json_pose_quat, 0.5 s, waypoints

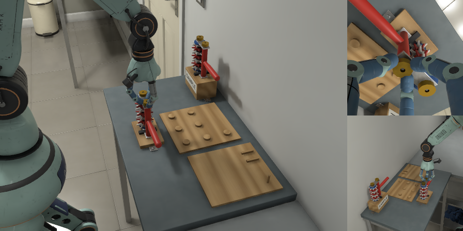R 342 17 156, 0 1 -100, -32 95 1, 19, tips 0 -18 147, 11 10 145, -15 12 147. Base. Camera 172 -846 771, 23 76 -61, 96 -29 0
{"arm": {"position": [0.342, 0.017, 0.156], "rotation": [0.000, -0.160, 0.987, 0.004], "gripper": 0.019, "thumb": [0.000, -0.018, 0.147], "index": [0.011, 0.010, 0.145], "middle": [-0.015, 0.012, 0.147]}, "base": [0.000, 0.000, 0.000]}

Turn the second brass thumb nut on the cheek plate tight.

{"arm": {"position": [0.348, 0.016, 0.156], "rotation": [0.007, -0.261, 0.965, 0.001], "gripper": 0.029, "thumb": [0.000, -0.023, 0.147], "index": [0.015, 0.012, 0.145], "middle": [-0.020, 0.015, 0.147]}}
